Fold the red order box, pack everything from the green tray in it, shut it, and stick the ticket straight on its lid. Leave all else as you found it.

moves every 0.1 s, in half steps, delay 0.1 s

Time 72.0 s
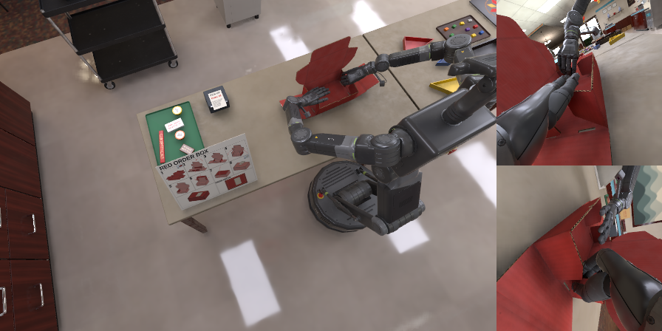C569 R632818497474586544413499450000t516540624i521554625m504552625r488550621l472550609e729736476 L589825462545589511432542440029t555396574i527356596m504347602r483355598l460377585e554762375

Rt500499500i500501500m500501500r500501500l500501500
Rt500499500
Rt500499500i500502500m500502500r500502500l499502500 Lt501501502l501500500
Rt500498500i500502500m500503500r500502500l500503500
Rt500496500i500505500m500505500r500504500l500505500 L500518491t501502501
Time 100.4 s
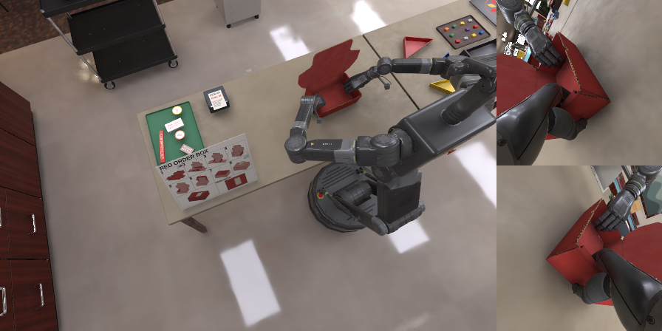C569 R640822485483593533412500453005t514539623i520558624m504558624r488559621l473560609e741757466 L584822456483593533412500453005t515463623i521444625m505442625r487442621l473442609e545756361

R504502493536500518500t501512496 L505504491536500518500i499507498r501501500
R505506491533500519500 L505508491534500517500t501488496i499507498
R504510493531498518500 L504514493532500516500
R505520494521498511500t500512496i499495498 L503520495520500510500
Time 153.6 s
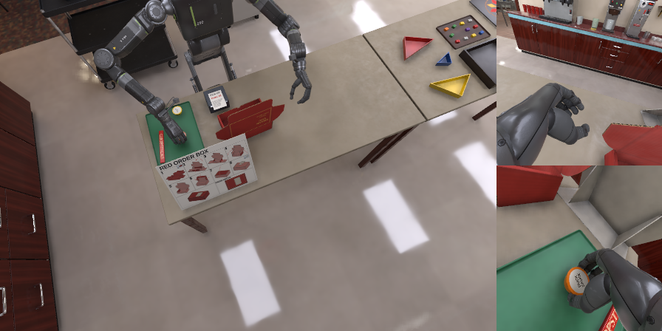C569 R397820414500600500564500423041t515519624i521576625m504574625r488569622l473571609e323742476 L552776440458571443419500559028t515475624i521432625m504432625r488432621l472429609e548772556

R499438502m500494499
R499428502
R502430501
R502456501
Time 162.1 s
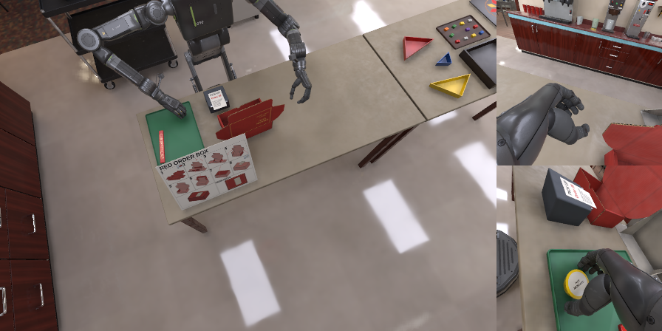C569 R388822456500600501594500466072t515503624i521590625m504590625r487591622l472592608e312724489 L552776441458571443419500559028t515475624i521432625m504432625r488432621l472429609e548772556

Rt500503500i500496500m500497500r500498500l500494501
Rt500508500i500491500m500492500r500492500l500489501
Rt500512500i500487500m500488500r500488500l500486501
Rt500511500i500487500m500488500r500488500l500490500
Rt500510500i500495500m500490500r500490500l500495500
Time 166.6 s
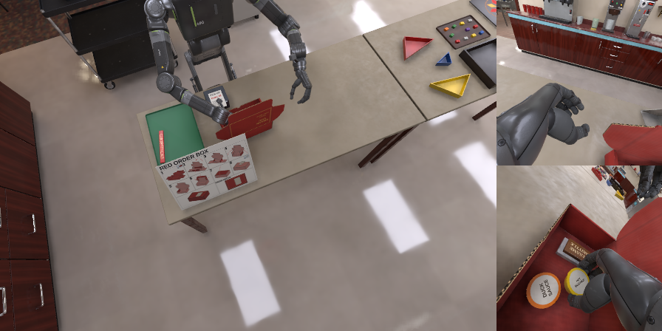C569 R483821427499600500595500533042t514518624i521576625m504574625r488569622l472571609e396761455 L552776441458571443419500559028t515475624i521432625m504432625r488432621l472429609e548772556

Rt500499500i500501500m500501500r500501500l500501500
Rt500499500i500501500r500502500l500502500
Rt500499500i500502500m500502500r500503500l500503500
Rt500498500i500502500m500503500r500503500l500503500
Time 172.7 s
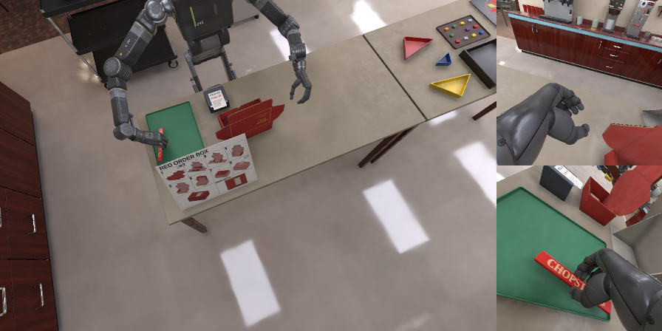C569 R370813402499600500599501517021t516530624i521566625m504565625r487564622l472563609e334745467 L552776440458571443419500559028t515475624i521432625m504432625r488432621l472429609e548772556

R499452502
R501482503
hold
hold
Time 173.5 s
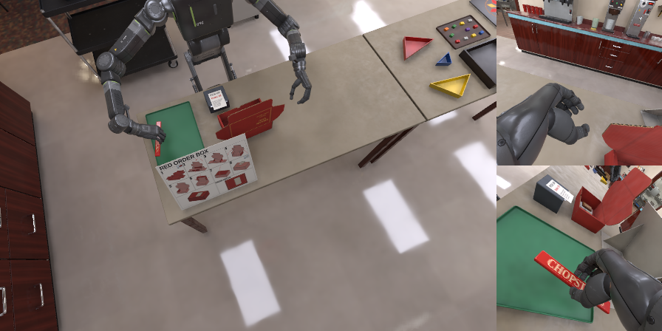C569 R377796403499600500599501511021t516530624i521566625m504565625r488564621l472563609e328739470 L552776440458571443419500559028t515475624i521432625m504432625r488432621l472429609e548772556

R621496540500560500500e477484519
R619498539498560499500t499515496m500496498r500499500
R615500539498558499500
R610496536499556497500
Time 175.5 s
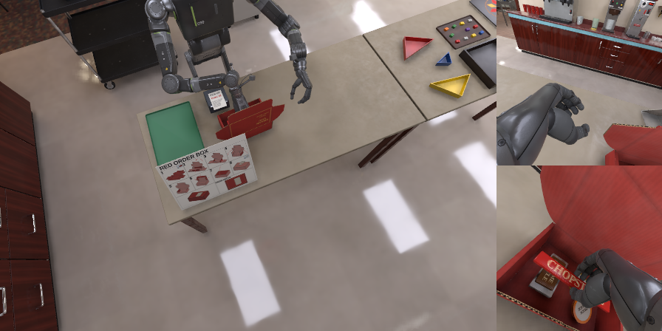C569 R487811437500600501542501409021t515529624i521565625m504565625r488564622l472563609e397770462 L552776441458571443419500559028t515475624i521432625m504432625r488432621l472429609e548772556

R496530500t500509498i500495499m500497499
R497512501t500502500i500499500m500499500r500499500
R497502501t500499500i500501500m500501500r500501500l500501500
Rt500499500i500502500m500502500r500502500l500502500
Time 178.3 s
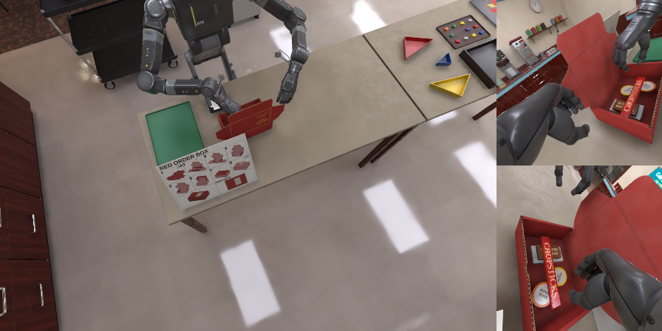C569 R472797429501599488596496473030t515524624i521569625m504569625r488570622l473572609e371754453 L531787451476595480531527591030t515476624i521431625m504431625r488431621l473428609e555762557

R475498487495464502500 L468512515497546471500
R473498486496466500500 L466510514497546471500
R473496486496464500500 L467510512497546471500
R475496487495464502500 L467514512497544471500
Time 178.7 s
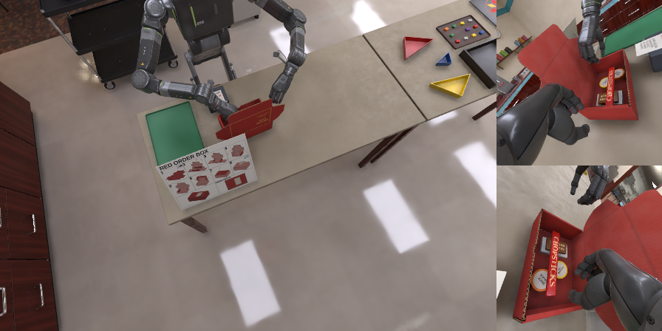C569 R467797425503599485600497500030t515524624i521569625m504569625r488570622l473572609e367751453 L525790454491598483564519574030t515476624i521431625m504431625r488431621l473428609e555762552

R477498488495464502500 L467514508499544472500
R475498487496466503500 L466516500499546472500
R473498486496466503500 L469516486497540476500
R473496486495464502500 L475518462498524486500
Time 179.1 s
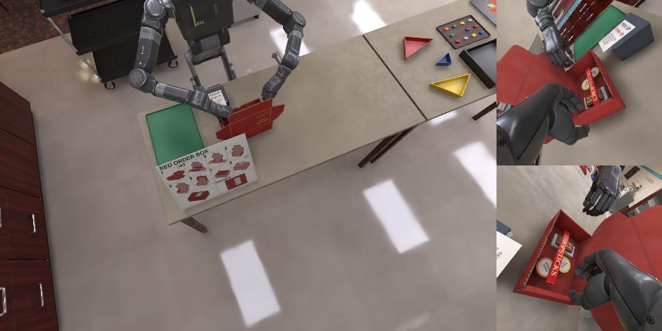C569 R462797422506598483597498526030t515524624i521569625m504569625r488570622l473572609e366750452 L519794454505598482588504548030t515476624i521431625m504431625r488431621l473428609e552761544

R478498491495470502500 L483516455499508493500
R488498496497482501500 L490508472
L496502494500500500500
hold
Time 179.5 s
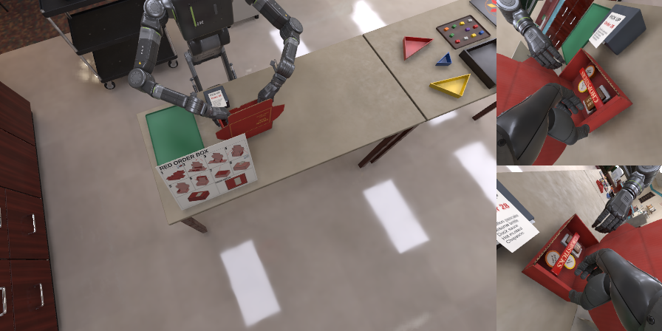C569 R459797420509598482590500543030t515524624i521569625m504569625r488570622l473572609e366750452 L516797447509598481591499542030t515476624i521431625m504431625r488431621l473428609e549761538

hold
hold
hold
R497498501 L499496502
R497498501
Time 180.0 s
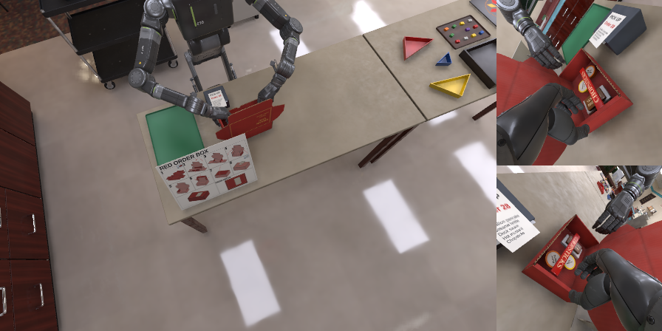C569 R459797420509598482590500543030t515524624i521569625m504569625r488570622l473572609e366750452 L516797447509598481591500542030t515476624i521431625m504431625r488431621l473428609e549761538

hold
hold
R497522501500502500500e500502500 L498522499
R496546500 L497546496
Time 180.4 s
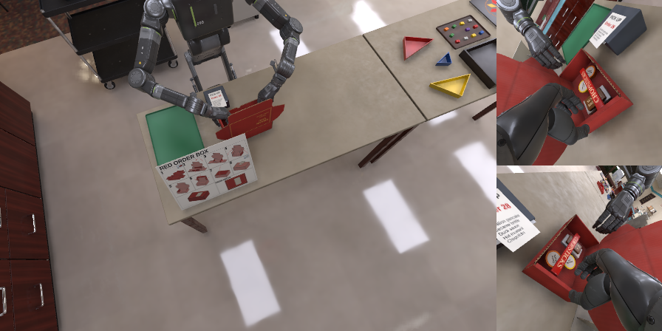C569 R459797420509598481591500542030t515524624i521569625m504569625r488570622l473572609e366750452 L516797447509598481591500542030t515476624i521431625m504431625r488431621l473428609e549762538

R496556500 L496556498500502500500
R497552501 L498552499
R497544501 L499544502
R501534503 L498534504
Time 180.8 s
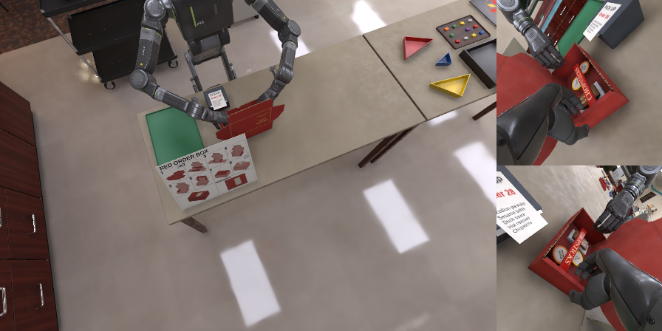C569 R458809420508598482591500542030t515524624i521569625m504569625r488570622l473572609e367755454 L516809446509598482591500541030t515476624i521431625m504431625r488431621l473428609e546766538

R501518503 L499518502
hold
hold
Rt500503500i500497500m500498500r500497500l500497500 Lt500497500i500502500m500503500r500503500l500503500
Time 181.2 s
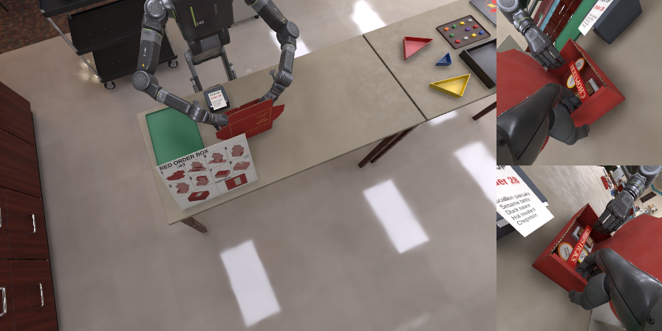C569 R458812420509598482591500542030t515524624i521569625m504569625r488570622l473572609e367756454 L516812446509598481591500541030t515476624i521431625m504431625r488431621l473428609e545767538

Rt500505500i500495500m500495500r500495500l500495500 Lt500495500i500504500m500505500r500505500l500505500
Rt500505500i500495500r500495500l500495500 Lm500505500l500505500
Rt500505500i500494500m500495500r500495500l500495500 Lt500496500i500504500m500505500r500505500l500505500
Rt500504500i500494500m500495500r500495500l500495500 Lt500496500i500504500m500505500r500505500l500505500
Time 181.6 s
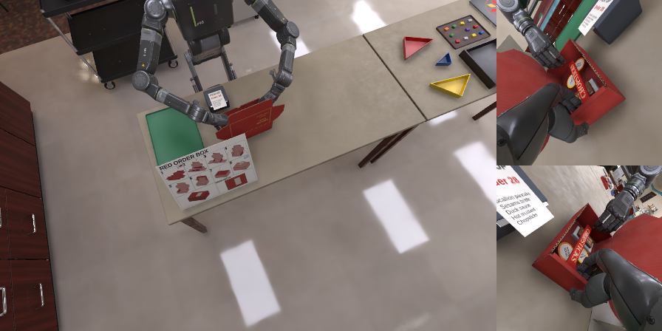C569 R458812420509598482591500542019t515529624i521564626m504564625r488564622l472566609e367756454 L516812446509598481591500541020t515471624i521435625m504436625r488436621l473433609e545767538

Rt500504500i500494500m500495500r500495500l500495500 Li500504500m500505500r500505500l500505500
Rt500504500i500494500m500495500r500494500l500495500 Lt500496500i500504500m500506500r500505500l500505500
Rt500505500m500495500r500495500l500495500 Lt500496500i500504500m500501499r500505500l500505500
Rt500505500i500499500 Lt500496500i500504500m500500499r500500499
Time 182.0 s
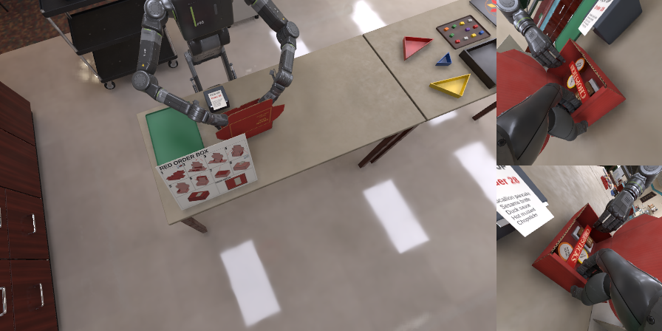C569 R458812420509598482591500542009t515534625i521558626m504559625r488558622l472560609e367756454 L515812446508598481591500541011t515466624i521439625m504440626r487441622l473439609e545767538

Rt500505498i500495498m500499499r500495500l500495500 L501498503t500496500i500505500r500499500
Rt501511496i499492497m500498498r500497499 Lt500498499i500501499m500503499r500501499l500503500
Rt501512495i499491497r500496498 Lt501490496i500506498m501506499r500501500
Rt501513495r500496498 Lt502481492i499510496m501508498r500503499
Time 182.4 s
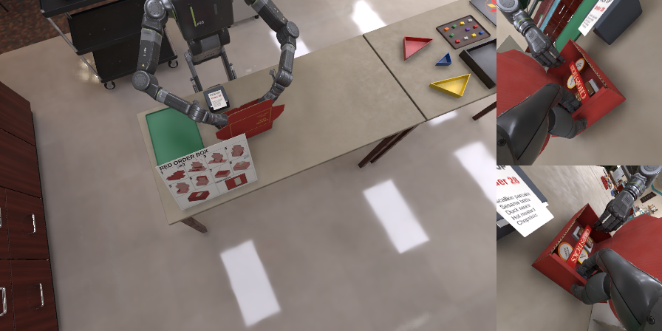C569 R458812420509598482591500542006t515536624i521557625m504558624r487557622l472556609e367756454 L515812446508598481591500541007t515463624i521441625m504441625r487441622l472442609e545767538

Rt502515494i500491496m501497499l501498499 Lt503477490i499513495m501508497r500503499
Rt502516494i500490496 Lt503477490i499513495m500508497r501504499l501502499
Rt502518494i500489496m501496499 Li500513495m500509496
Rt502519493i499488496r501496498
Rl500499500 Lt502479491r500503499
Rt502518493i499489496 Lt502480492i499511496l500501500
Rt501515494i499490496r501497499 Lt502482493m501508497
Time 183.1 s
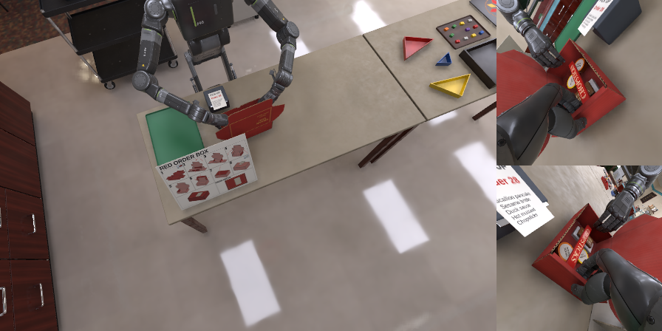C569 R458812420509598482591500542005t515537624i521556626m505557625r487557622l472556609e367756454 L515812446509598481591500541004t515461623i521442625m504442625r488442621l473442609e545767538

R499500502t501514495i499491497m500497499 L503500504i499510496
R499502502500500500500t501513496 L504500506500500500500t502483493
Rt501513496i499492497m500498499l501498500 Lt502484494i499509497m500507497
R499500502t501512496 Lt501485494
R497492501 L503492504
R497480501t501511496i500493497 L503480504
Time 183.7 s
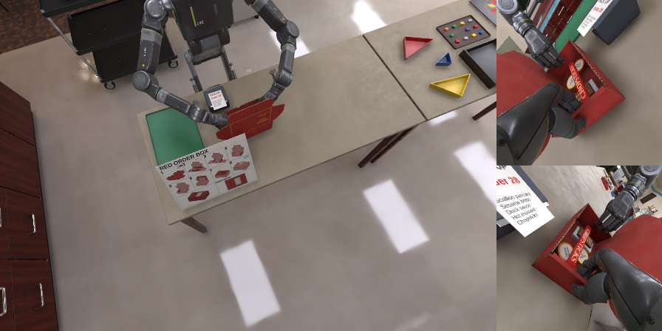C569 R458812420509598482591500542005t515536624i521556626m505557625r488557622l472556610e368756454 L515812446508598481592500540005t515461623i520442625m504442626r488442621l472442609e545767538

R497460501 L504458502
R497442501l501497499 L504442502
R497434501t501512496i499491497 L501436503
R497436501t501514495i499490497 L501436503
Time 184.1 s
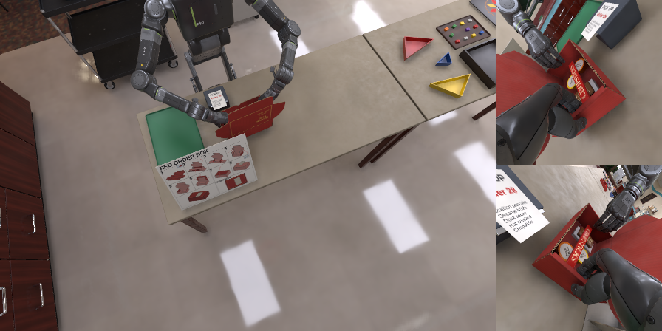C569 R458804420509598481590500543005t515537624i521557625m505557625r488557622l472556610e366752453 L516804447508598481592500540005t515461623i520442625m504442626r488442622l472442609e547764538

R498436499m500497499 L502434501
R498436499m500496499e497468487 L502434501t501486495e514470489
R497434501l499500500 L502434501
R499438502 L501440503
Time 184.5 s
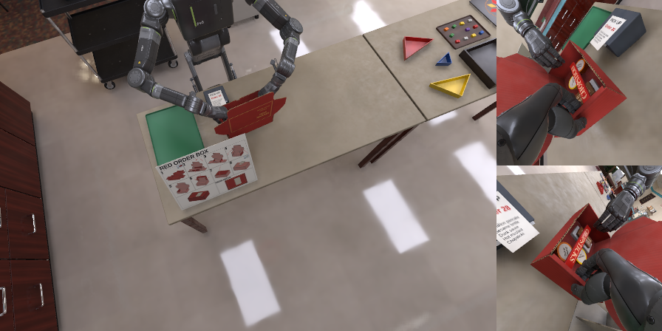C569 R458791420509598482591500542005t515537624i521557626m504558625r488557622l473553609e365746451 L515791447508598481591500540005t515461623i520441625m504442626r488442622l473443609e550758536

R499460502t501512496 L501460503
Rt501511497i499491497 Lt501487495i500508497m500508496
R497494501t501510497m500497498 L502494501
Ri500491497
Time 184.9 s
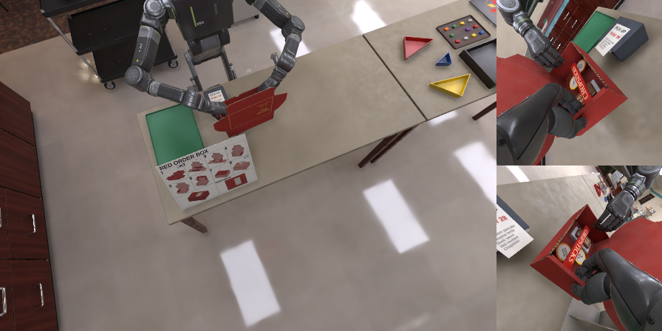C569 R458785420509598482591500542005t515537624i521557626m504558626r488557622l472553609e365744450 L516785447508598481591500541005t515461623i521442625m504442626r488442621l473443609e551756535

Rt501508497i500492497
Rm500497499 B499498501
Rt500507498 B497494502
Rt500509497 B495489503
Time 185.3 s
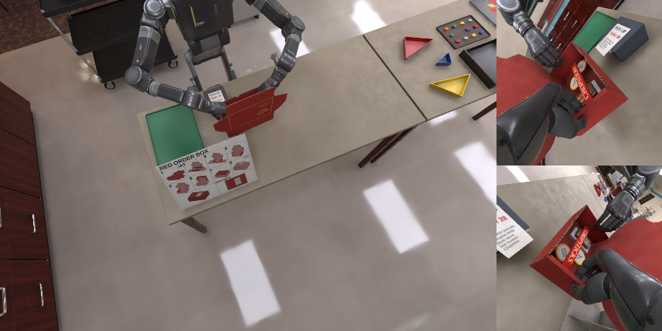C569 R458785420509598482590500543006t516537624i521557626m504558625r488557622l472553609e364744450 L515785447508598481591500541005t515461623i521442625m503442625r488442622l473443609e549756535

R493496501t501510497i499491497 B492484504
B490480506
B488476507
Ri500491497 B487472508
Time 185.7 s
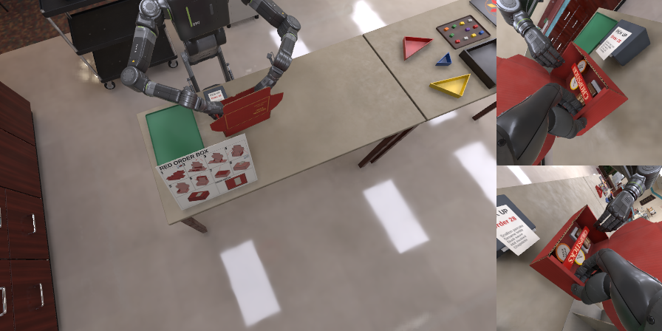C569 R452785421509598482590500544006t515537624i521557626m504558625r488557622l472553609e356744449 L508785448509598482591500542005t515461623i521442625m503442625r488442621l473443609e540756538

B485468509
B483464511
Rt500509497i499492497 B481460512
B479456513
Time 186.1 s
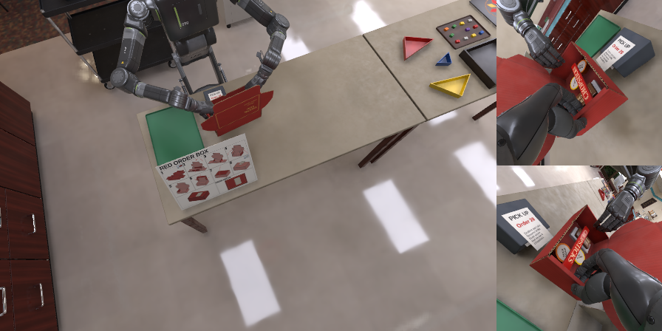C569 R440785422509598482588500547006t516537624i521557626m504558625r488557622l472553609e343744447 L496785451509598482589500545005t515461623i521442625m503442625r488442622l473443609e523756541

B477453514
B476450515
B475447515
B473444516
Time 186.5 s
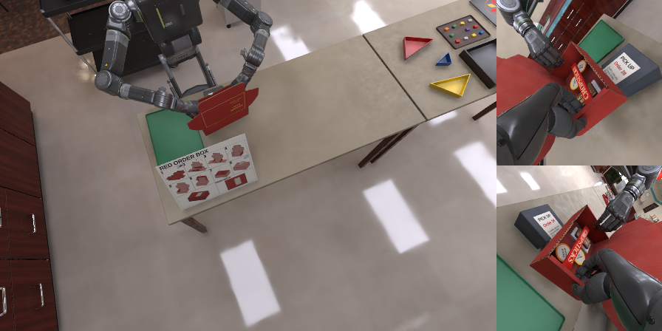C569 R422785423510598483586500550006t515537624i521557626m504558625r488557622l472553609e323744443 L476785454510598482587500549005t515461623i521442625m503442625r488442622l473443609e499756546

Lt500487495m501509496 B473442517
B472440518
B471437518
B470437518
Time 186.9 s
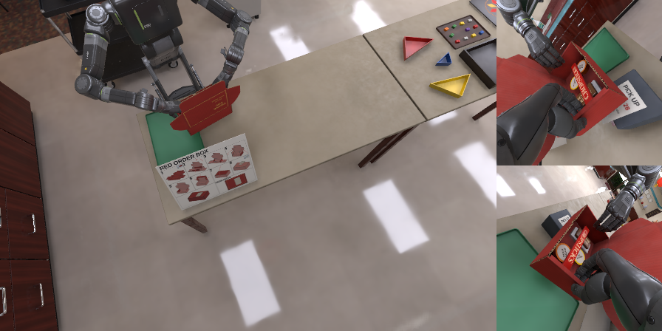C569 R400785422511598483583500555006t515537624i521557626m504558625r488557622l472553609e300744437 L453785456511598483585500553005t515461623i521442625m503442625r488442621l473443609e470756549

B469435519
B469435519
B469434520
B469434520
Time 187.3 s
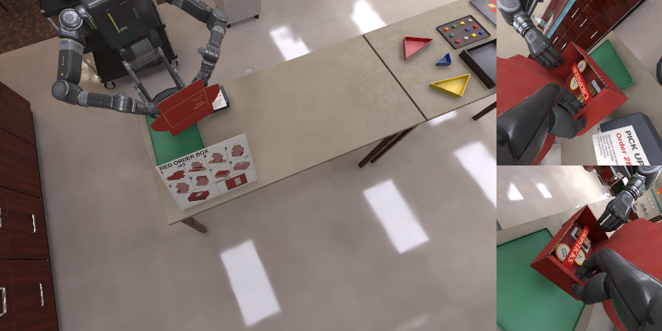C569 R375785420512598484580500560006t515537624i521557626m504558625r488557622l472553609e275744430 L426785458512598483581500558005t515461623i521442625m503442625r488442622l473443609e438756552

B469433519
B469433519
B469434519
B469434519
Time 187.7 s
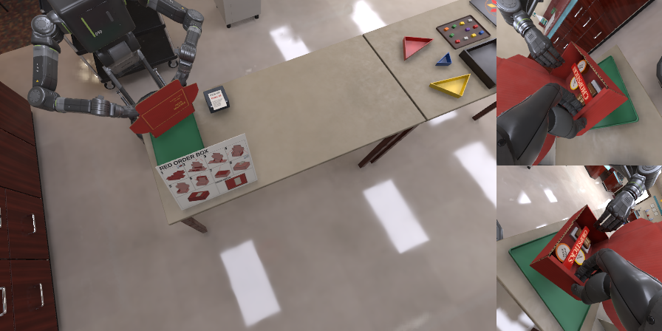C569 R351785417513598485576500564006t515537624i521557626m504558625r488557622l472553609e250744421 L399785457513598484578500563005t515461623i521442625m503442625r488442621l473443609e406756552

B470436519
B470437519
B471439518
Lm501510495 B473442517
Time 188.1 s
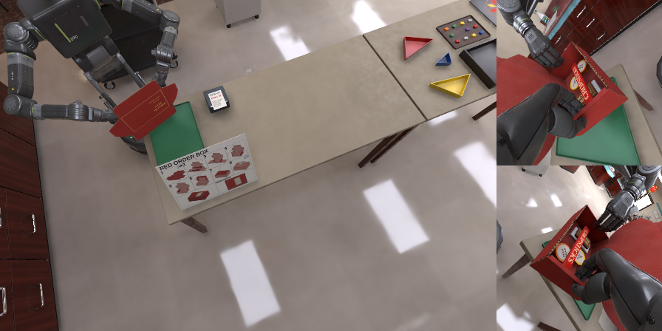C569 R327785413514598485573500569006t515537624i521557626m504558625r488557622l472553609e227744411 L373785456514598485574500567005t515461623i521442625m503442625r488442622l473443609e375756551

B474445516
B474446516
B476449515
B478453514
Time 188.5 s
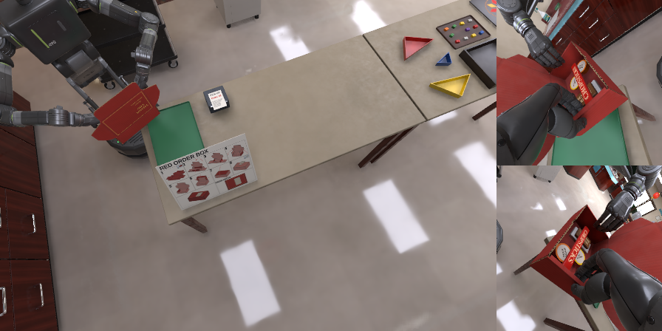C569 R308785408515598486569500572006t515537624i521557626m504558625r488557622l472553609e208744401 L351785453515598486571500571005t515462623i521442625m504442625r488442621l473443609e349756548

B479456513
B480460512
B482463511
B484466510
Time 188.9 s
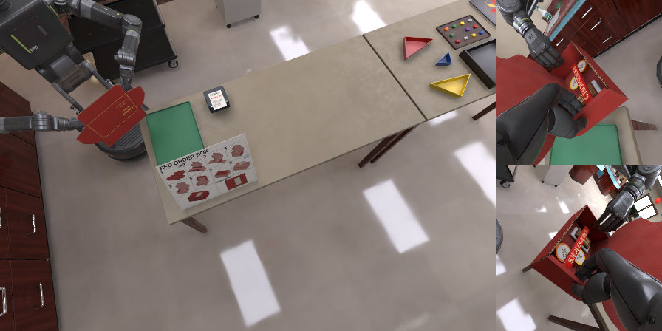C569 R292785403515598487566500575006t515537624i521557626m504558625r488557622l472553609e193744393 L334785450515598486568500574005t515462623i521442625m504442625r488442621l473443609e329756545

B486470508
B488475507
B490480506
Rt501508498m500496498r500496498 B492484505
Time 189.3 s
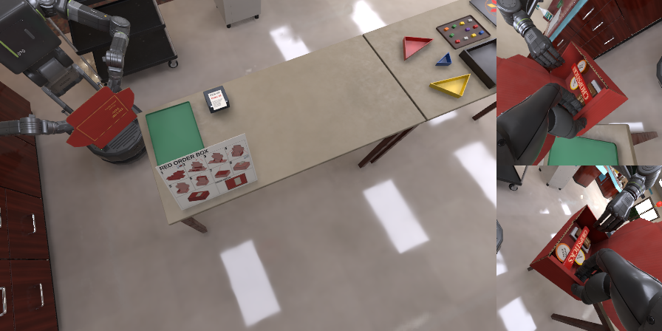C569 R282785400516598487564500577006t515537624i521557626m504558625r488557622l472553609e184744388 L322785448516598487566500575005t515462623i521442625m504442625r488442621l473443609e316756543

B494488504
B496492502
hold
Rt501508498m500497499 B502498501
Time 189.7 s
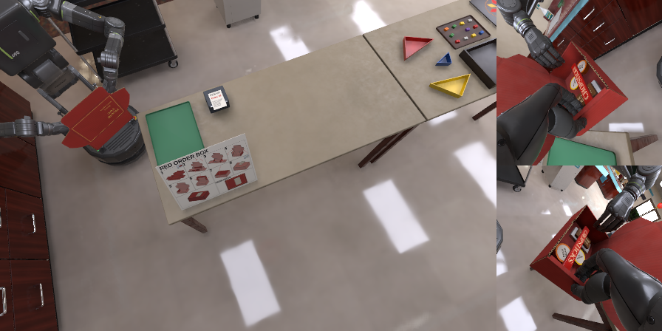C569 R278785399516598487564500577006t515537624i521557626m504558625r487557622l472553609e181744386 L318785447516598487565500576005t515462623i521442625m504442625r488442621l473443609e312756542

Rt501507498 B505496501
Ri500493498 B508493501
Rt500506498 B511490502
B514487503
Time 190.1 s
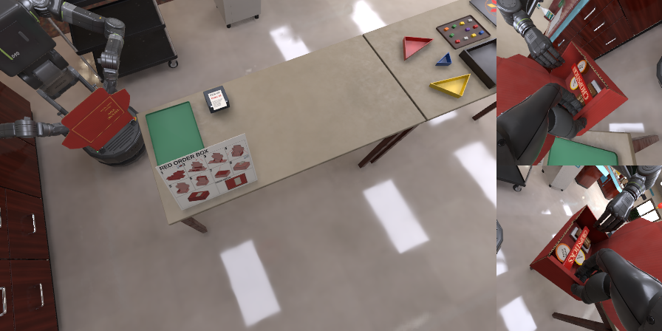C569 R280785396516598487563500577006t515537624i521557626m504558625r487557622l472553609e183744381 L320785445515598487565500576005t515462623i521442625m504442625r488442621l473443609e313756538

Rt500505498i500494498m500497499 B517484504
Rr501497499 B520481504
Rm500498499 Lm501511494r500504498 B523479505
B526476505
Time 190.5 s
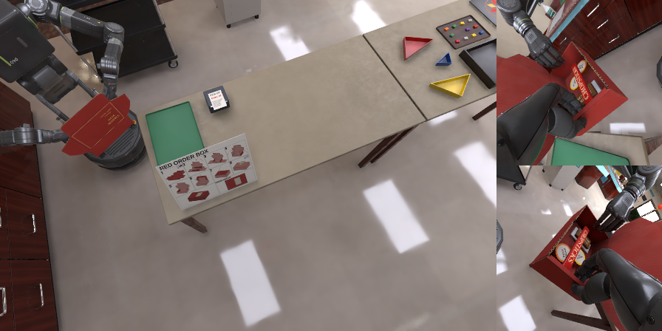C569 R282785386516598487562500578006t515536624i521557626m504558626r488557622l472553609e186744370 L321785435516598487564500577005t515462623i521442625m504442625r488442621l473443609e314756528

Rt500507498i499493497m500497498 B529473506
Rt500508498 Lt500486495r501503499 B532471506
Ri499492497 B534469507
Rt501510497i500491497m500496498r500496498 B537466507
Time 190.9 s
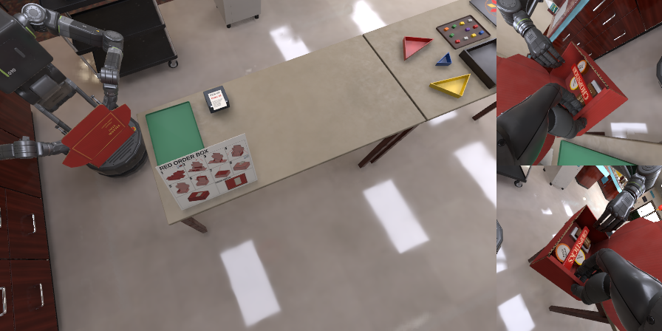C569 R287785369516598488561500579006t515537624i521557626m504558625r488557622l472553609e191744351 L325785419516598487563500578005t515462623i521442625m504442625r487442621l473443609e316756511

B539464508
B542462508
B544460509
B545458509
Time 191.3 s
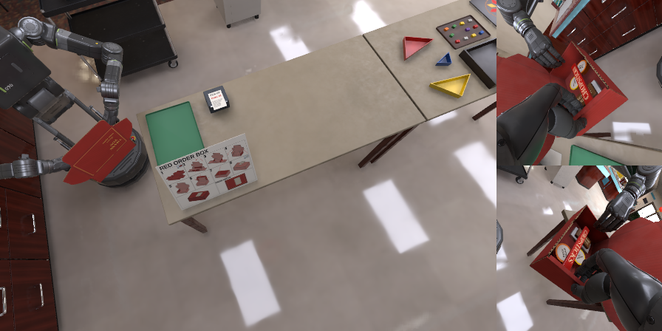C569 R293785348516598488559500581005t515537624i522557626m504558625r488557621l472553609e198744326 L330785399516598488561500579005t515462623i521442625m504442625r488442621l473443609e319756490

B547456509
B549455510
Rt500509497r500499499 B551454510
B551453510
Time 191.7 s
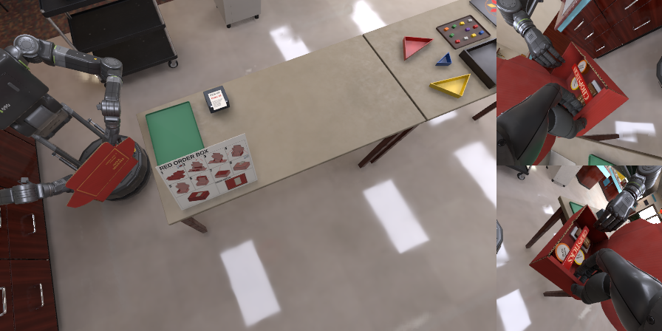C569 R301785322517598489556500583005t516537624i522557626m503558625r488555621l472553609e207744297 L337785374517598488558500581005t515462624i521442625m504443625r488442621l473443609e323756464

B553452510
Rr501500500 B553452511
B554451511
B554450511
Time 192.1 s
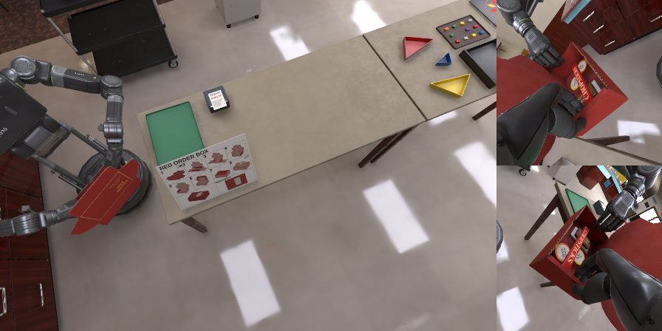C569 R312785294517598489554500584005t515537624i522557626m503558625r488556620l472553609e218744265 L346785347517598489556500583005t515462624i521442625m504443625r488442621l473443609e329756437

B555449511
Lt501485495i500507498 B555449511
B555450511
Rr499501500 B554451510
